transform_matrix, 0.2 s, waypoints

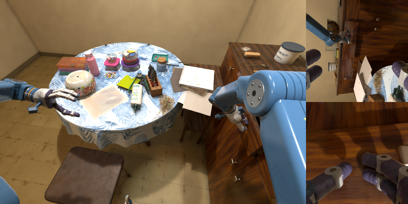R 612 -372 901, -4 -72 -70, 100 -5 0, 12, tips 0 -15 145, 12 14 147, -12 14 146. L 490 388 1057, 0 -96 -28, -8 27 -96, 91, tips 0 55 146, 12 -54 147, -12 -54 147. Head 9 47. Camera 158 12 1511, 66 10 -74, 15 -99 0
right matrix: 0.036 0.999 -0.037 0.612 0.694 -0.052 -0.718 -0.372 -0.719 0.001 -0.695 0.901; gripper: 0.012; thumb: 0.000 -0.015 0.145; index: 0.012 0.014 0.147; middle: -0.012 0.014 0.146
left matrix: -0.997 -0.077 0.001 0.490 -0.022 0.274 -0.961 0.388 0.074 -0.959 -0.275 1.057; gripper: 0.091; thumb: 0.000 0.055 0.146; index: 0.012 -0.054 0.147; middle: -0.012 -0.054 0.147
head: 0.150 0.820

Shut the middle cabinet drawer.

right matrix: 0.029 0.999 -0.032 0.612 0.672 -0.043 -0.739 -0.394 -0.740 0.000 -0.673 0.900; gripper: 0.013; thumb: 0.000 -0.016 0.145; index: 0.012 0.013 0.147; middle: -0.012 0.017 0.147
left matrix: -0.997 -0.079 0.002 0.490 -0.024 0.275 -0.961 0.387 0.075 -0.958 -0.276 1.057; gripper: 0.092; index: 0.012 -0.053 0.147; middle: -0.012 -0.053 0.147
head: 0.148 0.820
